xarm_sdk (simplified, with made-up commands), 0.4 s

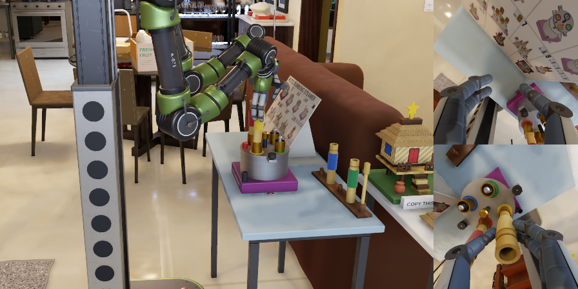R 405 30 1022, -5 1 -100, -41 -91 1, 24, tips 0 -22 145, 12 19 146, -12 19 146. L 490 359 1010, 0 1 -100, 70 -72 -1, 45, tips 0 32 146, 12 -30 147, -12 -31 147. Base. Camera 103 -1559 1501, 9 94 -34, 100 -9 1
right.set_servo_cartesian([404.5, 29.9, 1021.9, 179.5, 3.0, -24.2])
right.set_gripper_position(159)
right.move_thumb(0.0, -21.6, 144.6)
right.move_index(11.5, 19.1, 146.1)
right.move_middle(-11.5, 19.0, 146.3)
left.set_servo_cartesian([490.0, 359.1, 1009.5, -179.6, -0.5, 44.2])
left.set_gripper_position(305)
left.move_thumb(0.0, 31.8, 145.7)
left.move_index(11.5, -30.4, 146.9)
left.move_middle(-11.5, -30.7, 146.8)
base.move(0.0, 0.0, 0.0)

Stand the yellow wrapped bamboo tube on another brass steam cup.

right.set_servo_cartesian([400.9, 35.6, 1013.1, 177.9, 0.3, -24.2])
right.set_gripper_position(58)
right.move_thumb(0.0, -6.2, 139.4)
right.move_index(11.5, 6.9, 141.8)
right.move_middle(-11.5, 4.4, 140.7)
left.set_servo_cartesian([490.0, 359.1, 1009.6, -179.6, -0.5, 44.2])
left.set_gripper_position(306)
left.move_thumb(0.0, 31.7, 145.8)
left.move_index(11.5, -29.9, 146.9)
left.move_middle(-11.5, -31.5, 146.7)
base.move(0.0, -0.1, 0.0)
